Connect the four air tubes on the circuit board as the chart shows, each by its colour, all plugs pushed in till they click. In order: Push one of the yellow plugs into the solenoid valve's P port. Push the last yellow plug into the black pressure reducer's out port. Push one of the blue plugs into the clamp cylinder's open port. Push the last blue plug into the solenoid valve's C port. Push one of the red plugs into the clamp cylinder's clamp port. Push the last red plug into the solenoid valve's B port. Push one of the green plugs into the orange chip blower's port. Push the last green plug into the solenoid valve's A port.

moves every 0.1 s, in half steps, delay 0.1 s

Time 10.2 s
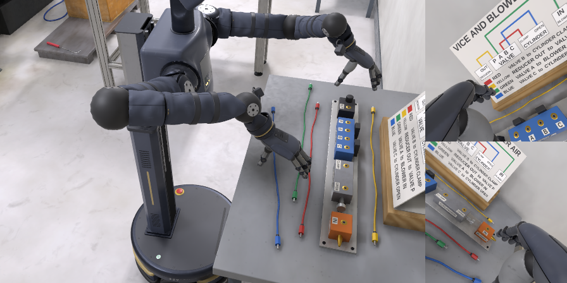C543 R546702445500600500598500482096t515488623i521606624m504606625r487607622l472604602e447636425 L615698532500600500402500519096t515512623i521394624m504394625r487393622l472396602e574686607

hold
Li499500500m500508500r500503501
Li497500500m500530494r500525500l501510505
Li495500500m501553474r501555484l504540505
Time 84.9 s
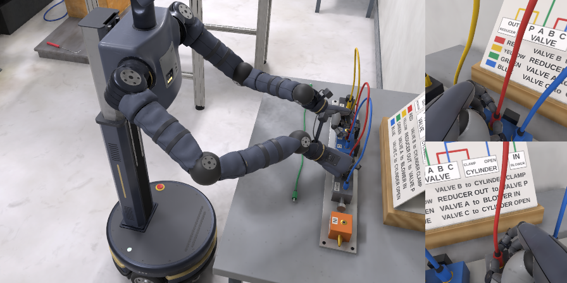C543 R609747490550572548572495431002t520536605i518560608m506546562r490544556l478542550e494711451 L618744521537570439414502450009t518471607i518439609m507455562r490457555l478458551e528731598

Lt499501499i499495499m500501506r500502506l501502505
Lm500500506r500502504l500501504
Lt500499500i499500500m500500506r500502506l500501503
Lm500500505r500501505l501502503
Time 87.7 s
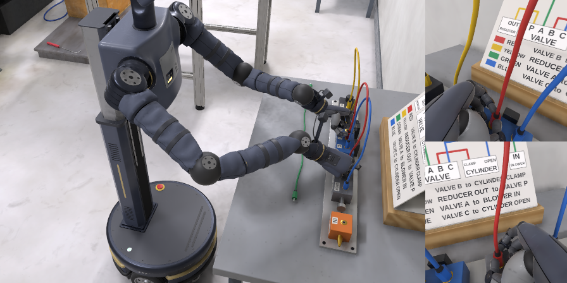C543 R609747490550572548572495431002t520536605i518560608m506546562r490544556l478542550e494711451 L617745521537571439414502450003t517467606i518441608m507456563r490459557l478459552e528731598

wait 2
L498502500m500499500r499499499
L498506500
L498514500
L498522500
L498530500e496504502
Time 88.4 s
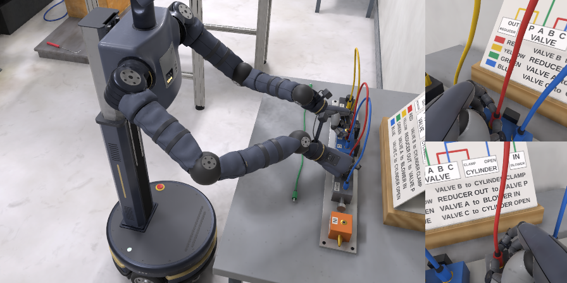C543 R609747490550572548572495431002t520536605i518560608m506546562r490544556l478542550e494711451 L617745521537570439413502450003t519467606i518441608m507455563r490458556l478458551e527732598

L498534498e496504502
L498534500
L498530500
L498524498
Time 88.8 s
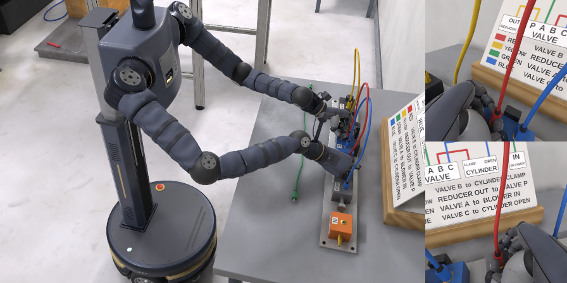C543 R609747490550572548572495431002t520536605i518560608m506546562r490544556l478542550e494711451 L618747521538570439413503450003t520466606i518441608m507455563r490458556l478458551e527732599

L498518498
L498508498
L498500498t499484491i504519488r500499500
R500500498 L498496498
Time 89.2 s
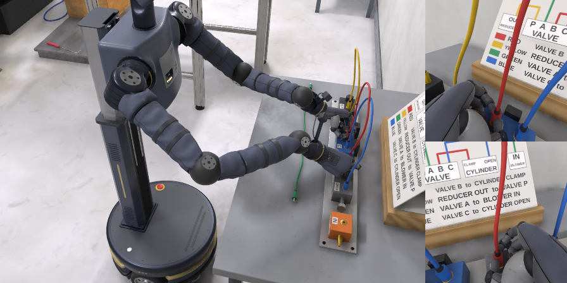C543 R609747490550572548572495431002t520536605i518560608m506546562r490544556l478542550e493711451 L617747521537571440414502450003t520466606i518441608m507455563r490458556l478458551e528731599

L498494498
hold
L500494498
hold
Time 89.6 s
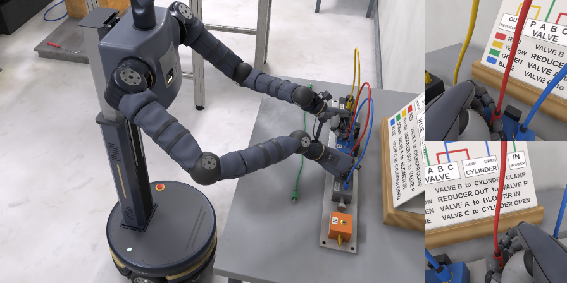C543 R609747490550572548572495431002t520536605i518560608m506546562r490544556l478542550e493711451 L617747521537571439414502450003t519466606i518441609m507455563r490457556l478458551e527731599

hold
hold
hold
L498492498
L500490498
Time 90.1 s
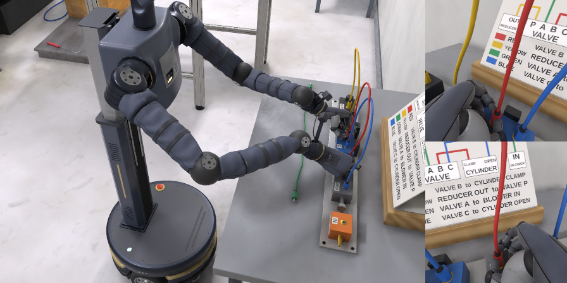C543 R609747490550572548572495431002t520536605i518560608m506546562r490544556l478542550e493711451 L617747521537571439414502450003t518466606i518442609m507455563r490457556l478458551e527731599

Li504519486
hold
hold
L498490500t501488494i503514490
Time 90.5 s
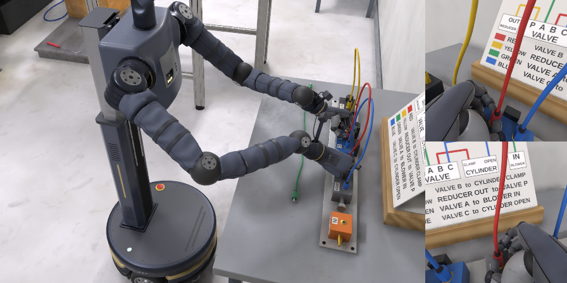C543 R610747490550572548572495431002t520536605i518560608m506546562r490544556l478542550e493711451 L618747521537571439414501450003t517466606i518442609m507455563r490457556l478458551e528731598

L500488498t500496499i501505498
L500486498t501501500i500499500
L498488498t502502499i500497500
L498496500t502504501i500496500
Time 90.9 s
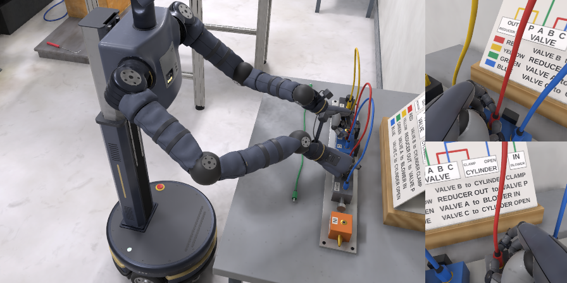C543 R610747490550572548572495431002t520536605i518560608m506546562r490544556l478542550e493711451 L618744521537570439414502450005t516467607i518441610m507455563r490457556l478458551e528731598

Lt500505500i499495499m500500501
Lt500504500i499494499m500501505r500500503l500500503
Lt500501499i499496499m500502507r500501504l501502505
Li500499499m500502508r500504505l501502506
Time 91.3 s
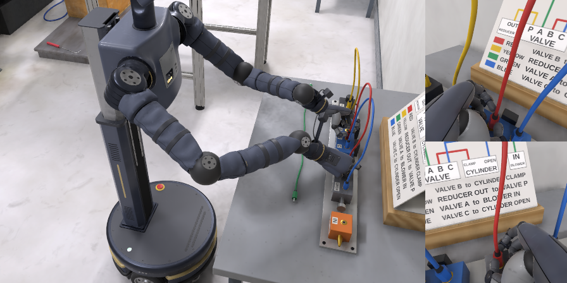C543 R609747490550572548572495431002t520536605i518560608m506546562r490544556l478542550e494711451 L618744521537570439414502450012t517472607i517434609m507456566r490457558l478458553e528730598

Lm499500506r500502505
L498502500m499500504r500500504l500500502
L498506500r500499503l500500502
Lr500500502
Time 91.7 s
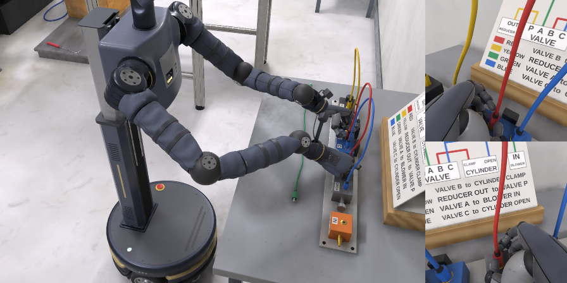C543 R609747490550572548572495431002t520536605i518560608m506546562r490544556l478542550e494711451 L617745521537571439414502450011t517472606i517434608m506457573r490459564l479460558e528731598

L500502500r500500502
Lm500499501l500501501
Lr500500501
Lt500497500i500504500
Lt500495500i501505500
Li501505500
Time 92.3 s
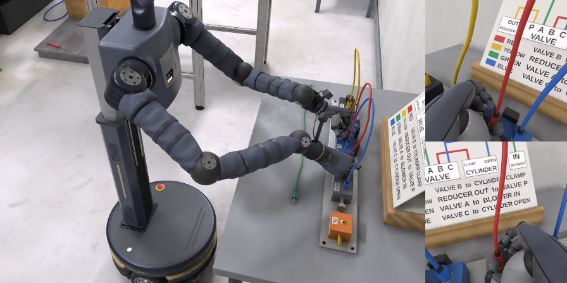C543 R609747490550572548572495431002t520536605i518560608m506546562r490544556l478542550e494711451 L618745521537571439414502450009t517470606i517436608m506456574r490460566l478461560e528731598

Li501505500
Li500505500
Lt500504500i500503500
Lt501497497i501506496m500500499r500500499l501500499
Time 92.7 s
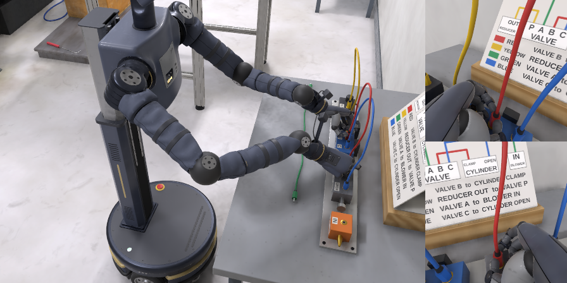C543 R609747490550572548572495431002t520536605i518560608m506546562r490544556l478542550e494711451 L618745521537571439414502450004t517467607i518440609m506456574r490460566l478461560e528731598

Lt501489494i502511493m500500497r500500497l501500497
Lt502482491i503516489
Lt502484492m500500497r500500497
Lt502482491i504518489m500500497r500500497l501499497
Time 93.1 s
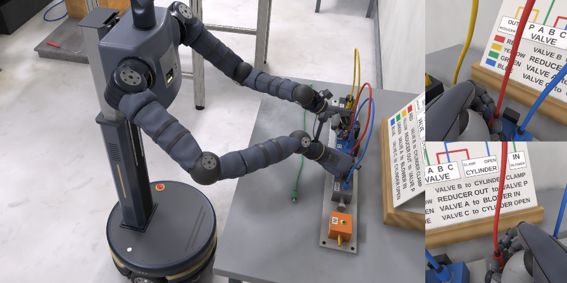C543 R609747490550572548572495431002t520536605i518560608m506546562r490544556l478542550e494711451 L618745521537571439414502450003t518467606i519441608m506456572r490460563l479461557e528731598

Lm500500497
Lm500500497r500500497
Lt502482490i504518488m500500497r500499497l500500498
hold
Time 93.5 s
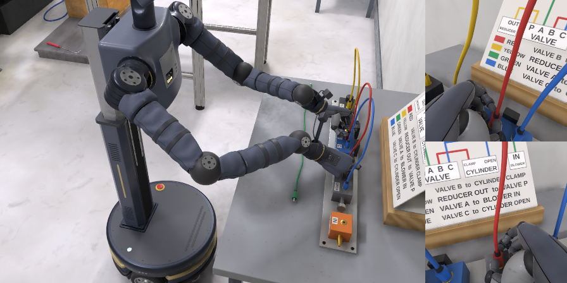C543 R609747490550572548572495431002t520536605i518560608m506546562r490544556l478542550e494711451 L618745521537570439414502450003t517467606i518441608m506456567r490459559l479460554e528731598

Lm500500497r500499497l500500498
hold
Lm500500497l500499498
hold
Lm500499498r499499499
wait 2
R498502498 L500504500
R498506498 L500508500
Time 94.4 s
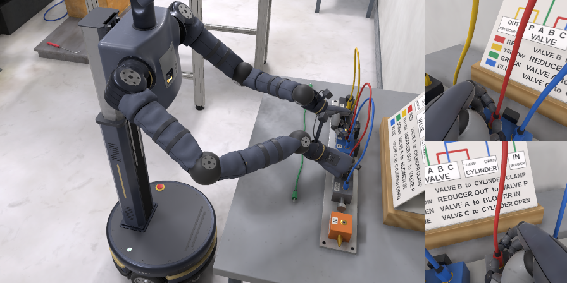C543 R609747490550572548572495431002t520536605i518560608m506546562r490544556l478542550e494711451 L618745521537570439414502450003t517467606i518441608m506455562r490458556l478459551e528731598

R500512498 L500514498
R500518498 L500522498
R500526498 L502530498
R500532498 L504536498
